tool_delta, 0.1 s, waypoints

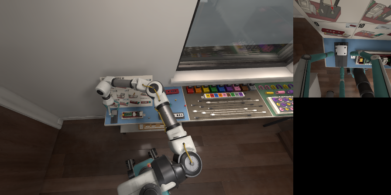R -284 943 397, 2 99 -15, 91 -8 -42, 63, tips 0 -38 199, 33 19 199, -33 19 199. Base. Head -22 60. Camera 1005, 0 87 49, 100 0 0

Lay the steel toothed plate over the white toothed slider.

R500497519501500500501t500500500i501500500m499500500 B500500501 E502500
